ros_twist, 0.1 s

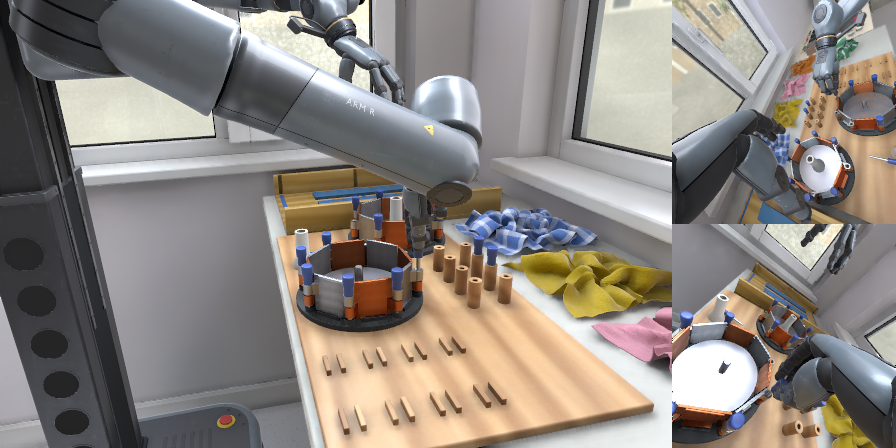R 487 -331 116, 2 7 -100, 33 94 7, 6, tips 17 36 123, 25 59 125, 6 58 124, -14 43 56. L 499 -30 274, 1 -1 -100, -65 76 -1, 96, tips 17 13 122, 29 -106 123, 6 -107 125, -18 -107 121. Base. Camera 236 -916 368, 20 92 -34, 97 -23 -4

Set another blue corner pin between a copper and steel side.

right_twist: {linear: {x: -0.006, y: 0.006, z: -0.024}, angular: {x: 0.00, y: 0.00, z: 0.00}}
right_gripper: {position: 0.000}
right_thumb: {thumb_x: 0.000, thumb_y: 0.000, thumb_z: 0.000}
right_index: {index_x: 0.000, index_y: 0.000, index_z: 0.000}
right_middle: {middle_x: 0.000, middle_y: 0.000, middle_z: 0.000}
right_ring: {ring_x: 0.000, ring_y: 0.000, ring_z: 0.000}
left_twist: {linear: {x: 0.000, y: 0.000, z: 0.000}, angular: {x: 0.00, y: 0.00, z: 0.00}}
left_gripper: {position: 0.096}
left_thumb: {thumb_x: 0.000, thumb_y: 0.000, thumb_z: 0.000}
left_index: {index_x: 0.000, index_y: 0.000, index_z: 0.000}
left_middle: {middle_x: 0.000, middle_y: 0.000, middle_z: 0.000}
left_ring: {ring_x: 0.000, ring_y: 0.000, ring_z: 0.000}
cmd_vel: {linear: {x: 0.000, y: 0.000}, angular: {z: 0.00}}
